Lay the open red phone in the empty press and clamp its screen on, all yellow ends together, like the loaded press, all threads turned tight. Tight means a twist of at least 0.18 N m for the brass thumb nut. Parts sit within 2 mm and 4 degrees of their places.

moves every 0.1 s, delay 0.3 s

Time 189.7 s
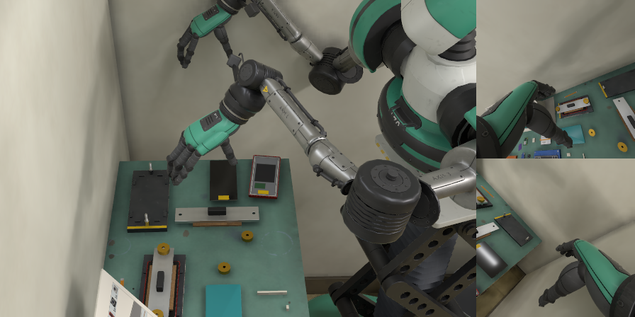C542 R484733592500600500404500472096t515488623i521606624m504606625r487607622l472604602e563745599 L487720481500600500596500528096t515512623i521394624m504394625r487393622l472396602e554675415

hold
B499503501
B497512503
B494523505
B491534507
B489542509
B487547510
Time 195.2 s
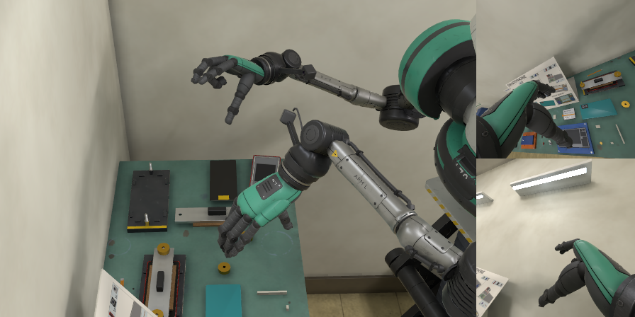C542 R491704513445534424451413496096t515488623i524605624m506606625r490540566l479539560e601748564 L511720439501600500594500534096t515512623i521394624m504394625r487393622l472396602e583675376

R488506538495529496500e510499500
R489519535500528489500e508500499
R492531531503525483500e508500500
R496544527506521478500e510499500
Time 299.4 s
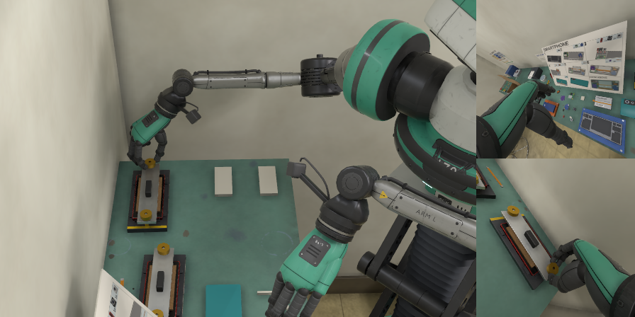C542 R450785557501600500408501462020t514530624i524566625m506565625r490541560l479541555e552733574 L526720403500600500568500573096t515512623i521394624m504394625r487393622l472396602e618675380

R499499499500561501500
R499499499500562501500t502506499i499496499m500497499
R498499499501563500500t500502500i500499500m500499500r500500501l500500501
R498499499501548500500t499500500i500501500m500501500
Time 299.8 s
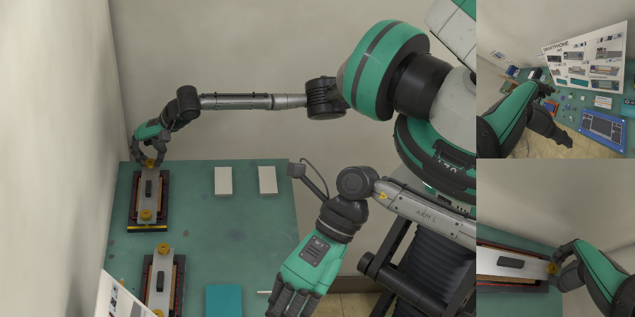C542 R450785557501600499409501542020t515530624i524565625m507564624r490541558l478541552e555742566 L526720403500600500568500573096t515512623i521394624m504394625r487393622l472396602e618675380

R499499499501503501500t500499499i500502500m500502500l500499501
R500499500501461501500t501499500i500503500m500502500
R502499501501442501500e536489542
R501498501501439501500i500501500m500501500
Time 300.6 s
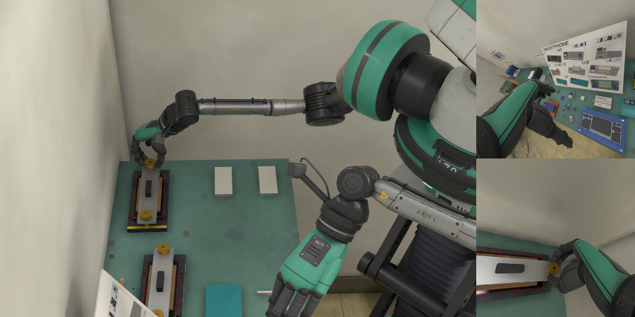C542 R450785556501600500410501543026t514528624i524568625m507568625r490541558l478540553e554744563 L526720403500600500568500573096t515512623i521394624m504394625r487393622l472396602e618675380

R499498502499448501500
R499499502499448501500t501499500r500500502l500500502
R499499501500445501500t501503500i500495500m500496500r500499507l500499506
R499500499500441500500t501502500i500499500m499500500
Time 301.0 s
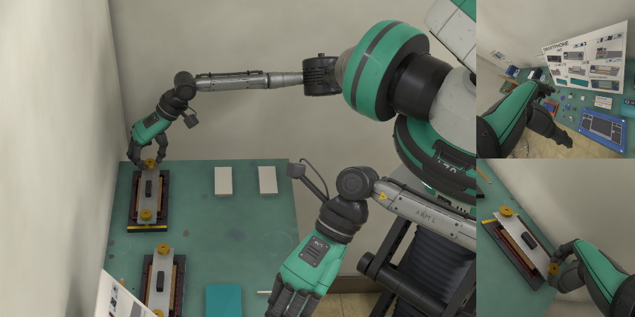C542 R450785557501600501411502455027t514527624i524568625m507568625r490541559l479540554e554732575 L526720403500600500568500573096t515512623i521394624m504394625r487393622l472396602e618675380

R499498500500462500500t501506499i500498499m500498499r500500503l500499502
R499498501500508501500t501509498i499498499m500497499r500500497l501500497
R502500500500544500500m500497499r500500497l501500497
R503498500499555500500t501507499i500498500m500499500r500500497l501501497e550522511
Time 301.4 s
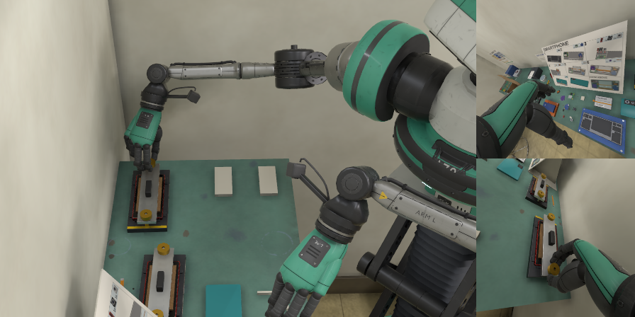C542 R449785557501600500469500405024t515528624i524566625m506567625r490540566l479539559e536725572 L526720403500600500568500573096t515512623i521394624m504394625r487393622l472396602e618675380

R502498499499555501500t503506498i500497499m500498499r500500497l501501498e543525500
R500499498499554501500t504507499i500495499m500496499l500500498
R499499498499553501500t504507498m500495498r500500497l500500498e524521489
R500499498500554501500t504509498i499494499m500495499r500500497l500500498
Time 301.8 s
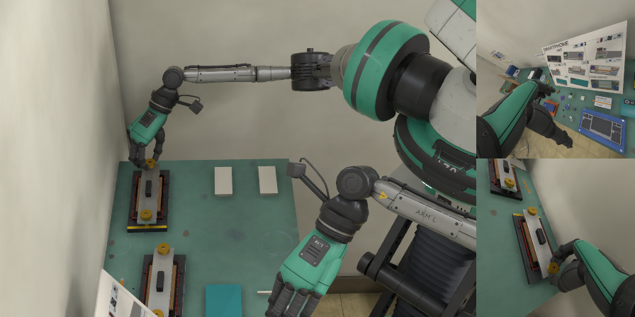C542 R450785557501600500423501436022t513531624i524567625m506567625r490540562l479540556e546729575 L526720403500600500568500573096t515512623i521394624m504394625r487393622l472396602e618675380

R500499498500557501500l500501498
R499499498500560501500r499501498l500501498
R498499498500561500500
R498499499500562500500t501504499i500497499m500498499
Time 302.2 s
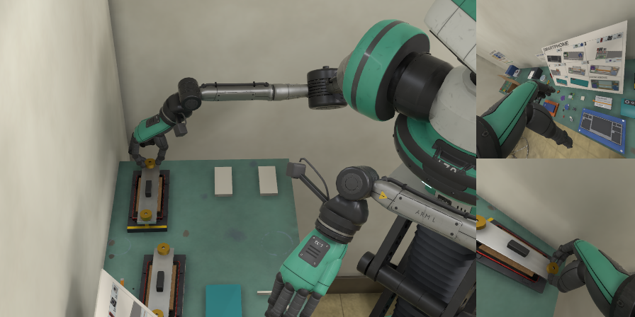C542 R450785557501600500400501508021t514531624i524566625m506566625r491540558l479540553e557738570 L526720403500600500568500573096t515512623i521394624m504394625r487393622l472396602e618675380

R497499499500563501500t500501500i500501500m500501500r501499501l500499501
R498498499501548501500t500499500i500502500m500502500e466501467
R498498499501523500500i500503500m500503500
R499498501501506500500t501499500i500502500
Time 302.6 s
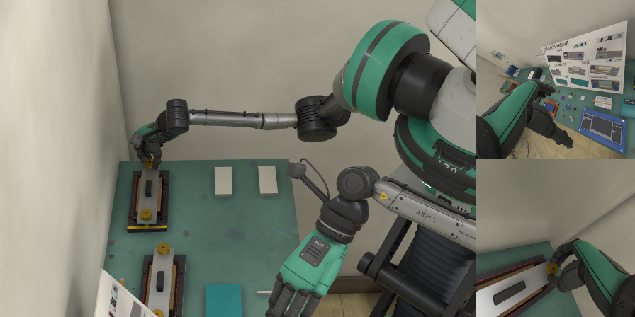C542 R450785556501600499443501582021t514529624i524566625m506565624r490541557l478541552e549748554 L526720403500600500568500573096t515512623i521394624m504394625r487393622l472396602e618675380

Ri500501500
hold
hold
R500500500500475500500t500500499
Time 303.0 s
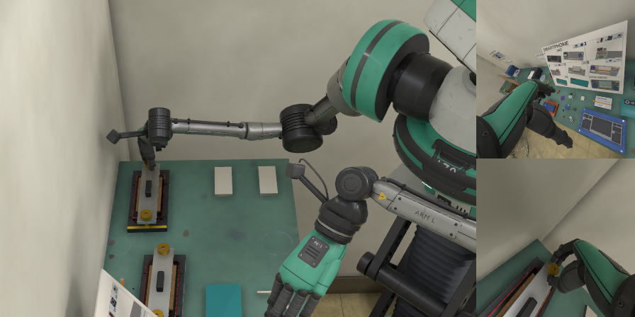C542 R449785556500600500471500596026t514528624i524569625m507568625r491540558l478540553e540748545 L526720403501600500568500573096t515512623i521394624m504394625r487393622l472396602e618675380

R501501500500450500500
R503500501501439500500t500499500r500500501l501500501e540492544
R502498501501438501500
R501498501500438501500r499500503l501499502
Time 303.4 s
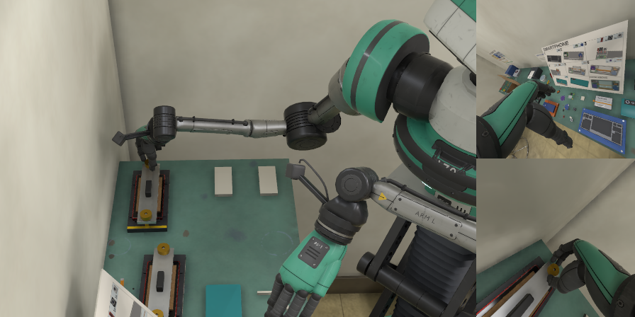C542 R449785556500600500459500591026t514527624i524569625m507568624r491540558l478540553e543749548 L526720403501600500568499573096t515512623i521394624m504394625r487393622l472396602e618675380

R500498501500439501500t500499500r499500504l500498503
R499499501500442501500r499499503l500500505
R499499501499446501500m500501500r500500502
R500498501499448501500t501499500m500501500r500500502
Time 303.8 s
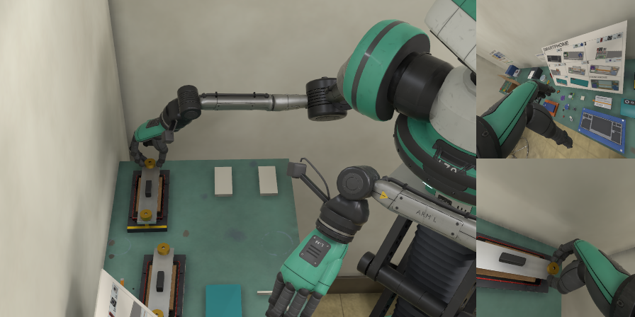C542 R450785556501600501403501526027t514526624i524569625m507568624r491540560l479540554e556743565 L526720403500600500568500573096t515512623i521394624m504394625r487393622l472396602e618675380

R500498501499448501500m500501501
R499498501500445501500t501503501i500497501m500497501r500501503l500500501
R499499500500442500500i500496500
R499499500500458500500t500504500i500495500m499500500
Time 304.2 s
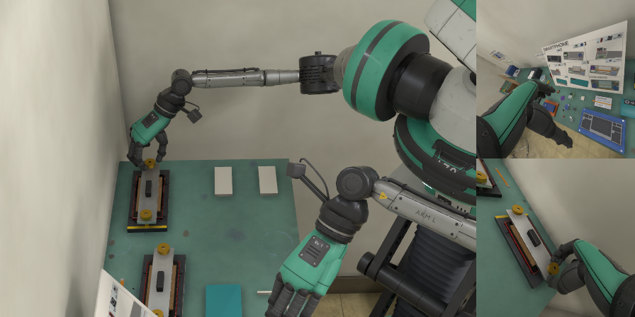C542 R450785557501600501419501441029t515525624i524569625m507569625r490540564l479539558e552731575 L526720403500600500568500573096t515512623i521394624m504394625r487393622l472396602e618675380

R499498500499503500500t500502499i500499499m500499499
R501500500499541500500t500506498i500498499m500497499r500500498l500500499
R503499501499556500500t501510497i499496499m500495498r500500497l501500497e552522511
R501498500500557501500t501509498i499495499m500495499e545525501
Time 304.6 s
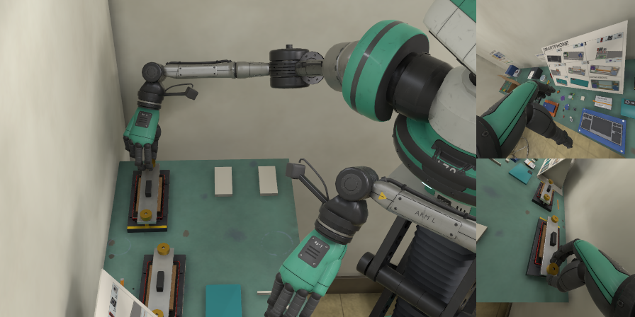C542 R449785557500600501471501404024t516528625i524566626m506567625r490540566l479539559e534724571 L526720403501600500568500573096t515512623i521394624m504394625r487393622l472396602e618675380

R500498500500555501500m500494498r500500497
R499499499500554501500i499494498r500500497l500500498e524523488
R499499499499556500500t501506498l500500498
R500499500499558500500t500506498r500500497l500500498
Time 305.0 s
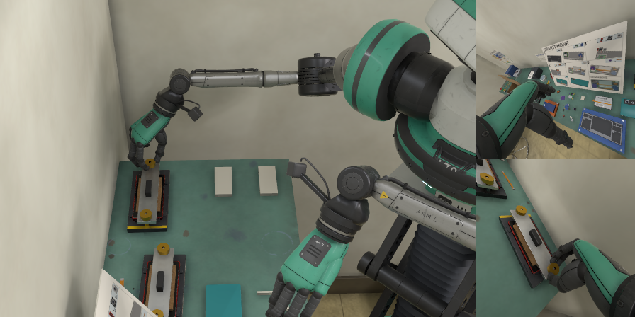C542 R450785557501600500412501453021t515531623i524565625m506567625r490540563l479539557e550732574 L526720403500600500568500573096t515512623i521394624m504394625r487393622l472396602e618675380

R500499500500560500500i499496499l500501498
R499499500500561500500l500500498
R499499500500562500500t500503499i500498499m500498499l501500500
R499499501501560499500t501500500i500501500m500501500r500500501l500499501
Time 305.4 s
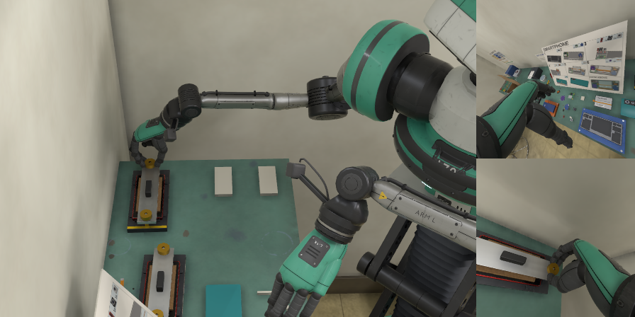C542 R450785556501600499405501532021t516530623i524565625m507566625r490540560l479540554e557742566 L526720403501600500568500573096t515512623i521394624m504394625r487393622l472396602e618675380

R500498501501526499500t500499500m500502500
R501499500501478500500t500499500i500502500m500502500l500500501e514496518
R502500501501448500500i500502500
R502499502501439500500
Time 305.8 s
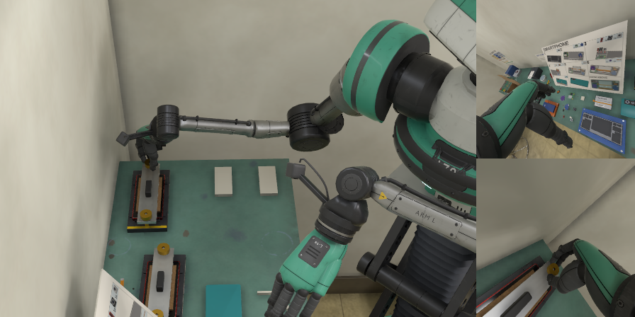C542 R449785556500600499455501589022t515529624i524565625m507567625r491540559l479540554e544750548 L526720403501600500568500573096t515512623i521394624m504394625r487393622l472396602e618675380

R501499501501437500500
R500500500500437500500
R500500501500440501500
R500498502499444501500r500500501l500500501
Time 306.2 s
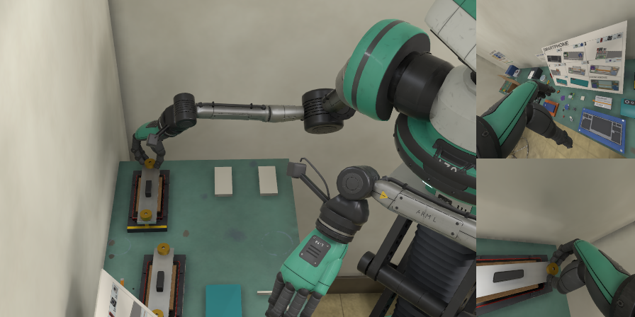C542 R450785556501600500410500543026t515527624i524568625m507569625r491540560l479540555e553747559 L527720403500600500568500573096t515512623i521394624m504394625r487393622l472396602e618675380

R500498502499446501500t500499500r500500502l500500502
R499498502500446501500t500498500
R499499501500445501500t500501501i500498501r499500505l500500504
R498499500500443500500t500503501i500497501
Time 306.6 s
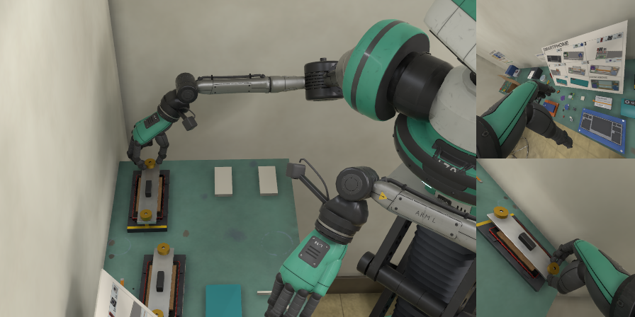C542 R450785557501600501408501461026t515528624i524568625m507569625r491540561l479540555e555735573 L526720403500600500568500573096t515512623i521394624m504394625r487393622l472396602e618675380

R499499500499452500500i500496500r500500503
R499498500499493500500t500501499i499499499m500499499
R500499500500536500500t500506498i499496499m500495499r500500498l501500499
R502499501500554500500t500510497i499496499m500494499r500500497l501500497
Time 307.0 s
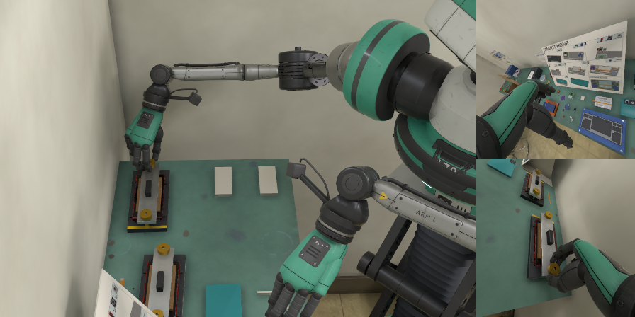C542 R450785557500600501464501407025t515528625i524566626m507569625r490540566l478539559e539726572 L526720403500600500568500573096t515512623i521394624m504394625r487393622l472396602e618675380

R502498501499555501500t502510498i499494499
R500498500499553501500i499493498m499495499r500500497l501500497
R500498499499551501500r500500497e525516497
R500499498500551501500l500500498
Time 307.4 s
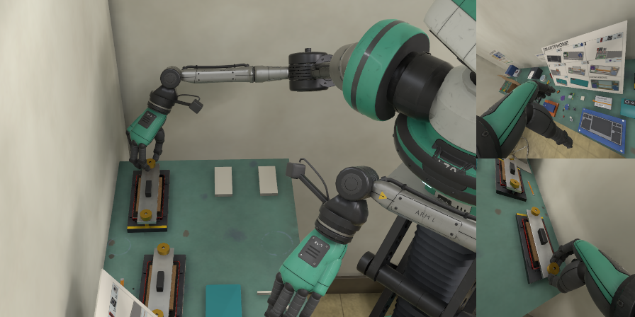C542 R450785557501600501427501432021t514530624i524566626m507566625r490540564l479540557e545729574 L526720403500600500568500573096t515512623i521394624m504394625r487393622l472396602e618675380

R500499498500554500500t502509498i499492498m500495498r500500497l500500498
R499498499500558500500l500500498
R499499499500560500500
R499499499500562500500t502506498i499495499m500497499
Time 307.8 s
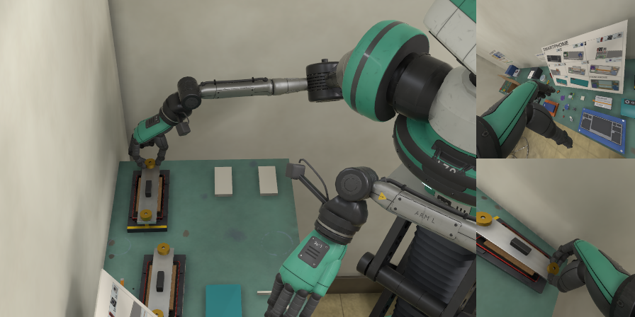C542 R450785557501600500400501501020t514530624i524566625m506565625r490540561l479540555e556735573 L526720403501600500568499573096t515512623i521394624m504394625r487393622l472396602e618675380

R499499500500562500500t500502500i500499500m500499500r500500501l500500501
R499498500501555500500t500500499i500501500m500501500
R499498500501532499500t500499500i500503500m500502500
R499499500501511499500t501499500i500503500m500503500
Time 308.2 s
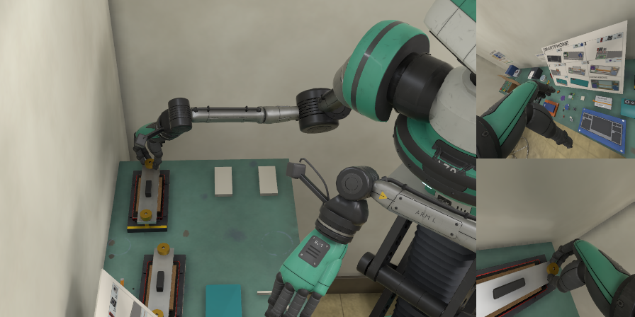C542 R450785556500600499436501577021t514529624i524565626m506565625r490540559l479540553e550746559 L526720403500600500568500573096t515512623i521394624m504394625r487393622l472396602e618675380

R500499500t501499500i500503500m500503500
Rm500501500
R500500500500493500500t501500500
R500501500500470500500e521497524
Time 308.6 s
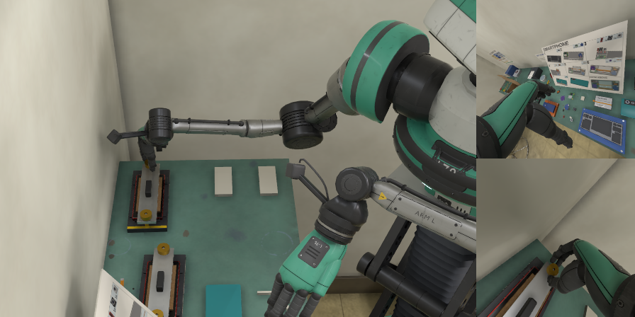C542 R449785556500600500471500596026t513527624i524568626m506567625r490540560l478540554e540748548 L526720403501600500568500573096t515512623i521394624m504394625r487393622l472396602e618675380

R501500500500449500500
R502499501500440500500t500499500r500500502l500500502
R502499501500438500500t501499500m500501501l500499503e531480542
R501499501500439501500r500500502l500499504
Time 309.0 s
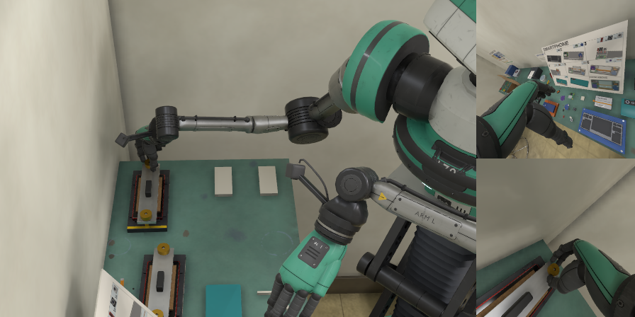C542 R449785556500600500446500584027t514526624i524569626m506568625r490540560l478540554e544747552 L526720403501600500568499573096t515512623i521394624m504394625r487393622l472396602e618675380

R500499500500441501500r500500502l501499502
R500498501500446502500t500499500r500500502l501500502
R500498502500449502500r500500502
R500499502500450501500r500500502
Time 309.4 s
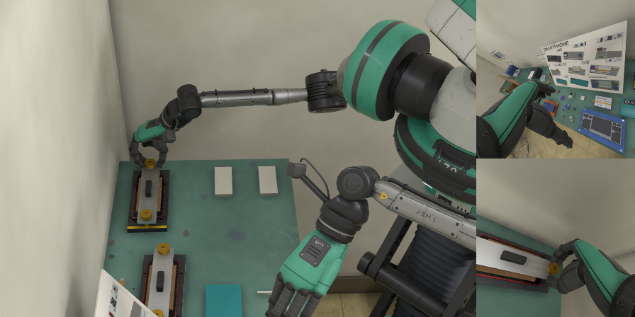C542 R450785556501600500401501512029t515525624i524569626m506569626r490540562l478539558e556740569 L526720403500600500568500573096t515512623i521394624m504394625r487393622l472396602e618675380

R499499501500449500500
R498499500499448500500t500504500i500495500m500495500r499501502l500500501
R499499500500444500500t500505500i500494500m500499500
R499498500500455501500
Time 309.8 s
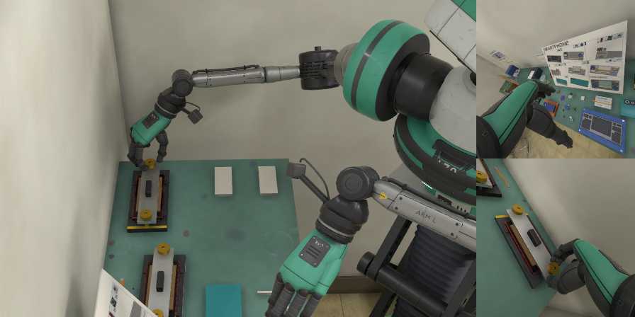C542 R450785557500600501419501441029t515525624i524569626m506569626r491540565l479539559e552729577 L526720403500600500568500573096t515512623i521394624m504394625r487393622l472396602e618675380

R500498501500498501500i499499499m500498499
R501500500500538500500t501506498i499497498m500495498r500500498l500501498
R503499501499554500500t501511497i499496499m500493498r500500497l501500497
R501498500499555500500t502510497i499496499l501500497e544522504
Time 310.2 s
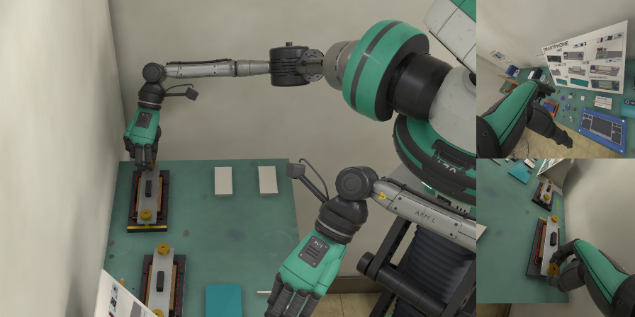C542 R449785556500600500472500404024t515527625i524565626m506567626r490540566l479539560e534723572 L526720403501600500568500573096t515512623i521394624m504394625r487393622l472396602e618675380

R500499500499554500500i499495499m500493498r500500497l501500497
R499499499499553501500i499494498m500492497r500500497e525520492
R500499499500553501500l500500498
R500499499500556500500t500508498r500500497l500500498
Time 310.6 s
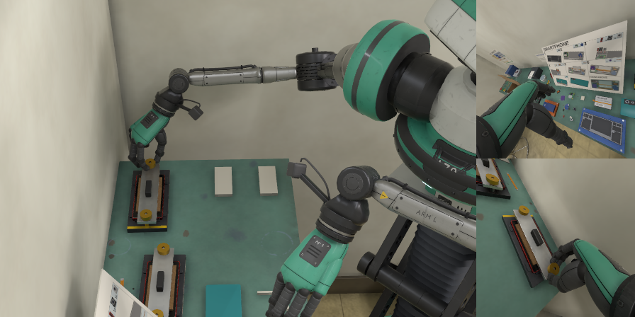C542 R450785557501600500414501449020t515530624i524565625m506566626r490540563l479539557e550729576 L527720403500600500568500573096t515512623i521394624m504394625r487393622l472396602e618675380

R500499500500559500500l500501498
R499499500500561500500
R499499500500562500500t500505499i500497500m500496499l500500499
R499499501500562500500t500501500i500500501m500499500r500500501l500499501
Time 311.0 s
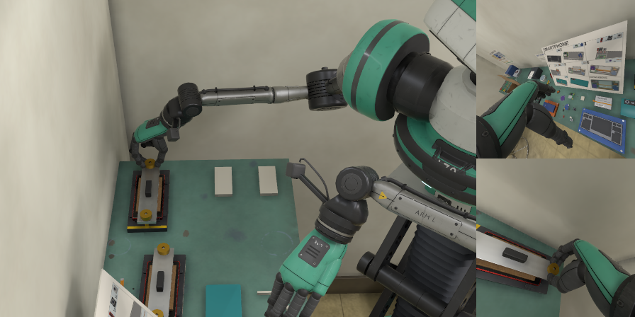C542 R450785556501600499403501526020t515530624i524564625m506565625r490540560l479539554e556739570 L526720403501600500568500573096t515512623i521394624m504394625r487393622l472396602e618675380

R500498500500539500500t500499500i500501500m500501500
R501499500501492499500i500502500m500502500e504498508
R502500501501455499500t501499499i500503499m500502499
R502499501501440500500t500499500
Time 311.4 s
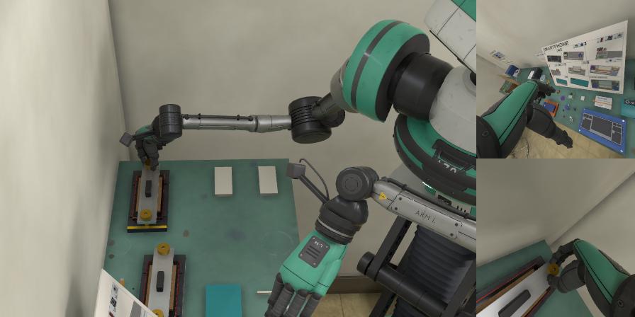C542 R449785556499600499457500590022t515528624i524564626m507566626r490540560l478539554e545748552 L526720403501600500568500573096t515512623i521394624m504394625r487393622l472396602e618675380

R502498501501438500500m500501500e529478542
R501499501500439501500
R500499501500442501500
R499499501500446501500
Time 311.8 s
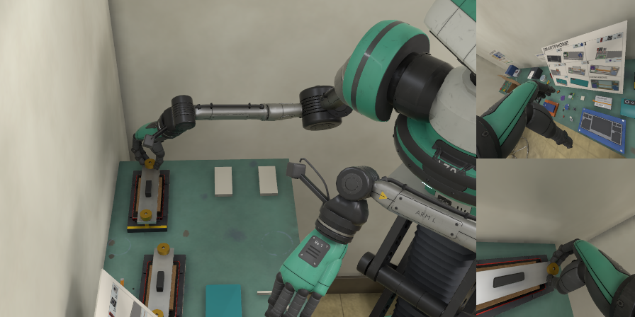C542 R450785556501600500413500549026t515527624i524568625m507568625r490540560l478539554e552745561 L526720403500600500568500573096t515512623i521394624m504394625r487393622l472396602e618675380

R499498501500449501500
R499498501499449501500i500499500
R499498501499449501500
R499499500500447501500t500503501i500497501m500495500r500500506l501500505
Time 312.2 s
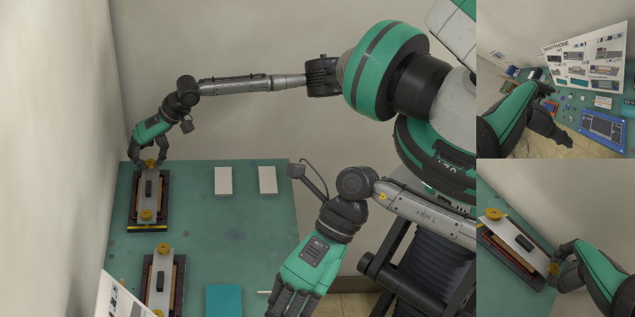C542 R450786557501600501404501471027t515527624i524568625m507569625r490540560l478539554e555733575 L526720403500600500568500573096t515512623i521394624m504394625r487393622l472396602e618675380

R499500500500443500500
R499498501500462500500t500503500i500496500m499500500
R499498501500508500500t500503499i500500499m500499499r500501501
R501500500500544500500t500508497i499498499m500497498r500500498l500500498
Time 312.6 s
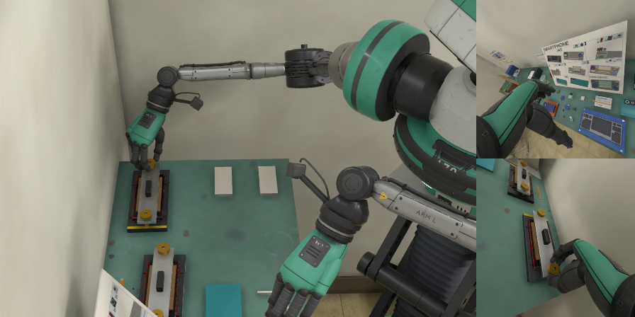C542 R450786557500600501451501413024t515528625i524567625m507567626r490540563l479539557e543726575 L526720403500600500568500573096t515512623i521394624m504394625r487393622l472396602e618675380

R502498501499555501500i499499499r500500497e550520512
R501497500499554501500t501508498i499497500m500496499r500500497l501500497e542523502
R500498499499553501500t502507498i499495499m500494498r500500497l501501497
R499498499499552501500m500493497r500500497
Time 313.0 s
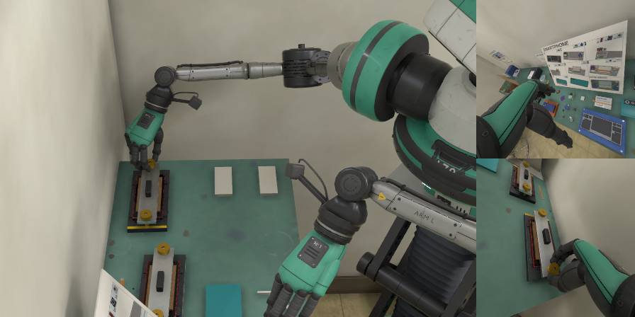C542 R450786557501600501436501423021t515530624i524566625m506567625r490540565l479539558e542726575 L526720403501600500568500573096t515512623i521394624m504394625r487393622l472396602e618675380

R499498499500553500500r500500497l500500498e512523482
R499499499500557500500r500500497l500500498
R499499499500560500500t501508498l500500498
R499498499500561500500m499495498r500500498
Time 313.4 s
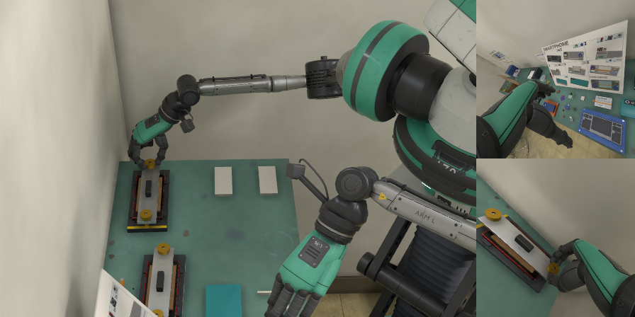C542 R450786557501600500401501488021t515530624i524566625m507566625r490540561l479540555e556734574 L526720403501600500568499573096t515512623i521394624m504394625r487393622l472396602e618675380

R499498500500562500500t500504499i500498499m500498499r500500499
R499499500500562500500t500500499i500501500m500501500r500500501l500500501e459509458
R499498500500547500500t500499500
R500498500501522499500t501499500i500502500m500502500
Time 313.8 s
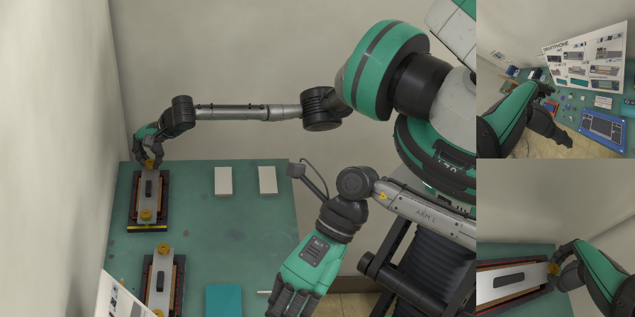C542 R450786556500600499426501568021t515530624i524565625m506566625r490540558l479540553e552746560 L526720403500600500568500573096t515512623i521394624m504394625r487393622l472396602e618675380

Ri500502500m500502500
R501500501500500499500t501500500m500501500
R500500500
R500500500500485500500
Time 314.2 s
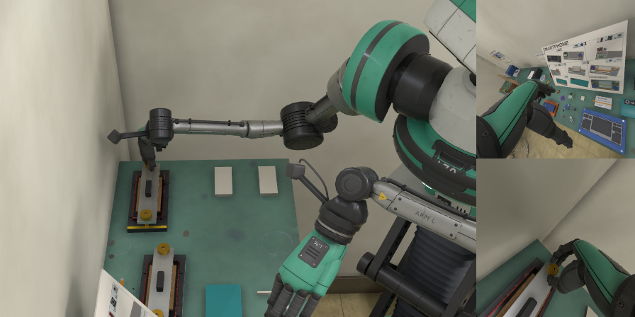C542 R449785556499600500471500596025t515527624i524567625m506568625r490540560l479540554e541748547 L526720403501600500568500573096t515512623i521394624m504394625r487393622l472396602e618675380

R500500500500460500500
R502500501501444500500e537492541
R502499501501439500500t500499500r500500502l500500501
R502499500500439500500
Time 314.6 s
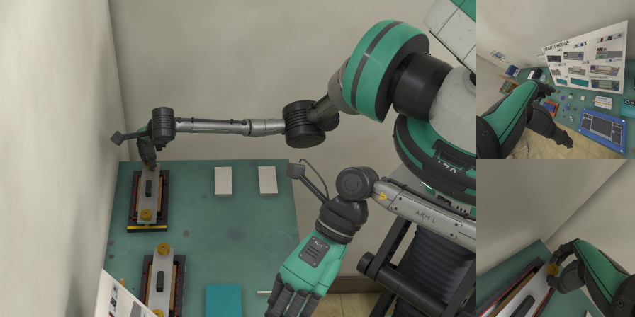C542 R449785556500600500457500590027t515527624i524568625m506568625r490540560l479540554e542748549 L526720403501600500568499573096t515512623i521394624m504394625r487393622l472396602e618675380

R501499500500439501500r500500501
R500499501500442501500r500500502l500500502
R500499501500446501500
R500499502499448501500
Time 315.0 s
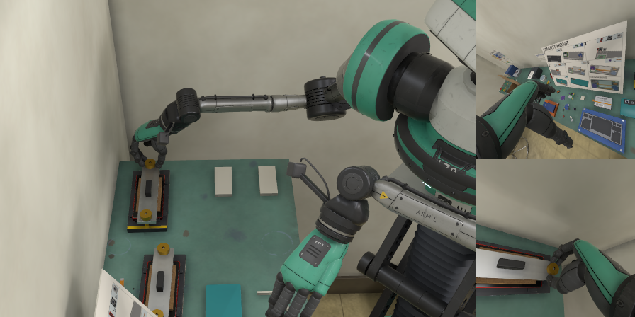C542 R450785556501600501403501525027t515526624i524568625m506568625r490540561l478540555e555743565 L526720403500600500568500573096t515512623i521394624m504394625r487393622l472396602e618675380

R499498502499449500500t500499500r500500502l501499502
R499498501500449500500i500499500m500501500r500500503l501499503
R499499500500446500500t500504500i499500500
R499500500500443501500t500504500i499500500
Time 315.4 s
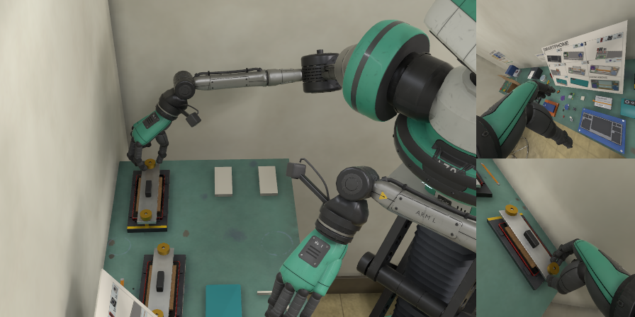C542 R450785557501600501414501449028t515526624i524569625m506568625r490540563l478540557e553731576 L526720403500600500568500573096t515512623i521394624m504394625r487393622l472396602e618675380

R499498500499474501500i500501500
R500498500499522500500t499500500i500499500m500499500
R503500500500550499500t500505499i500496500m500497500r500501499l500500499
R502498501500555500500t501509498i500494499m500495499r500500497l500500497e548521509
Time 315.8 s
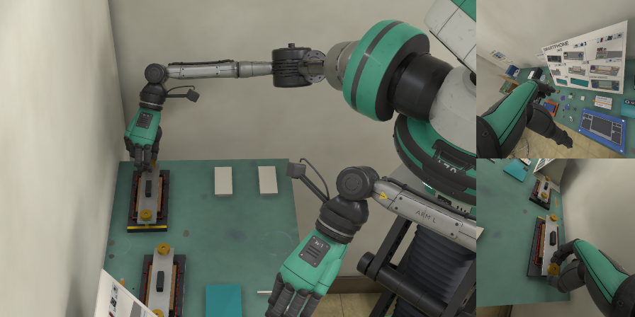C542 R449785557500600500473500404026t515528624i523568625m506569625r491540566l479539559e535724572 L526720403500600500568500573096t515512623i521394624m504394625r487393622l472396602e618675380

R501498500500554501500t502510498l501500497e540523499
R499499499500553501500t501508498i499494498m500494498r500500497
R499499499499552501500r500500497l501501497
R499500499499554501500t501508498i499494499m499494498
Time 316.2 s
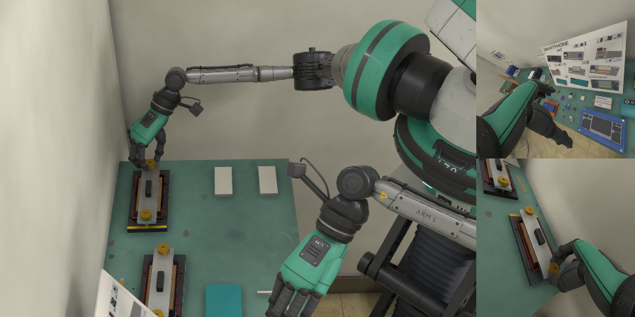C542 R450785557501600500419501441021t515531624i524566625m507568625r491540564l479539558e548729575 L527720403500600500568500573096t515512623i521394624m504394625r487393622l472396602e618675380

R499499500500557500500r499500497
R499499500500560500500r499500497l500500498
R499500500500562500500t500507498i499496499m500496499r500500498
R499500501500562500500t500503499i500499499m500499499r501500500l501500500
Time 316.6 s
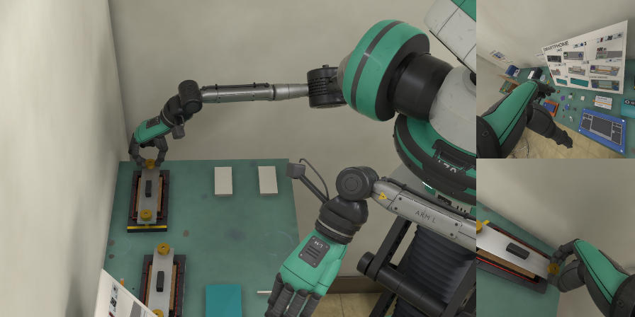C542 R450785556501600499400501504020t515531624i524565625m507567625r491540561l479540555e557738571 L526720403501600500568500573096t515512623i521394624m504394625r487393622l472396602e618675380

R499499501500557499500t500499500i500501500m500501500r501500502l501500501
R500499501501517499500i500502500m500502500
R501500501502470499500t501499500i500503500m500502500l500500501
R503501502501445499500e535490542
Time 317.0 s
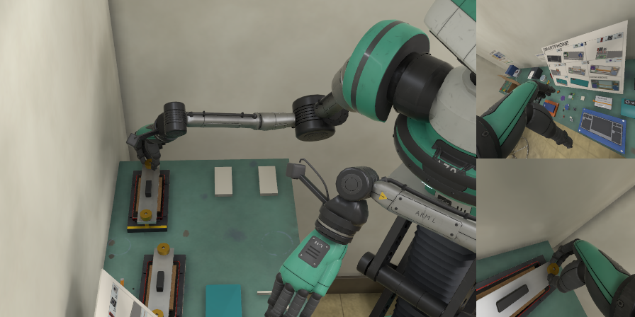C542 R449785556499600499448501586021t514530624i524565625m506567625r491540559l479540553e548748554 L526720403501600500568500573096t515512623i521394624m504394625r487393622l472396602e618675380

R503500502500439500500m500499500
R501499502500438501500t499500500
R500499501500439501500
R499499501500443501500
